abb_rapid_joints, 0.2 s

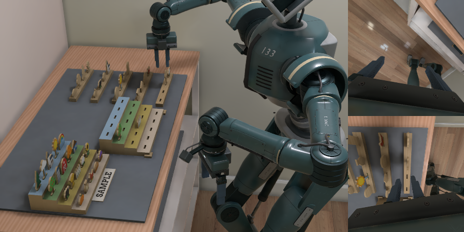R joints 72 102 -76 117 91 -85 117, 299 -476 128, -1 0 -100, -98 20 0, 26. L joints 79 69 -79 124 -93 93 -126, 369 283 130, 0 0 -100, 0 -100 0, 110. Torso joints 370. Base. Camera 799 1442 1129, -23 -82 -53, -96 29 -2
T_ROB_R: MoveAbsJ [71.6,102.3,-76.1,117.3,91.5,-84.9,117.1], vmax, fine, tool0;
T_ROB_R: g_MoveTo 26.3;
T_ROB_L: MoveAbsJ [78.9,69.4,-78.7,123.6,-92.7,92.9,-126.2], vmax, fine, tool0;
T_ROB_L: g_MoveTo 110.0;
Set_torso [369.6];
Set_base [0.0,0.0,0.0];

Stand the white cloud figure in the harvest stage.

T_ROB_R: MoveAbsJ [70.9,105.9,-80.7,115.7,90.7,-80.0,124.3], vmax, fine, tool0;
T_ROB_L: MoveAbsJ [78.9,69.4,-78.7,123.6,-92.7,92.8,-126.3], vmax, fine, tool0;
Set_base [-0.1,-0.1,0.0];
